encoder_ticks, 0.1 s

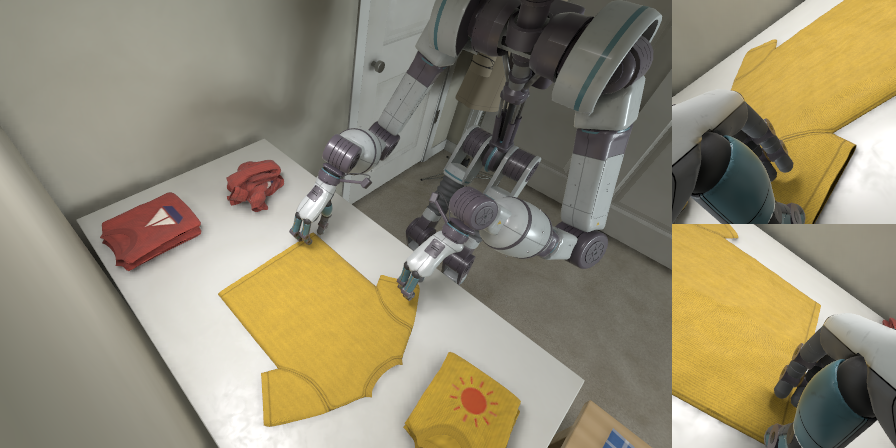R joints 29 16 -17 117 6 -87 21, 637 -152 40, 0 0 -100, 100 1 0, 30, tips 21 33 153, 30 83 154, 6 84 154. L joints 21 23 -19 129 6 -88 30, 548 155 47, 1 -1 -100, -100 -1 -1, 36, tips 22 -30 153, 30 -86 155, 6 -86 154. Torso joints 508. Base. Camera 1097 387 841, -49 -48 -73, -74 67 5
2372,2229,1859,3384,2118,1063,2291,30,21,33,153,30,83,154,6,84,154,2282,2306,1827,3521,2112,1043,2385,36,22,-30,153,30,-86,155,6,-86,154,508,0,0,2048

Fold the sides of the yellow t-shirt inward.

2370,2229,1859,3382,2117,1069,2291,30,21,33,153,30,83,154,6,84,155,2278,2304,1824,3518,2108,1050,2386,36,22,-29,153,30,-86,155,6,-87,154,508,0,0,2048
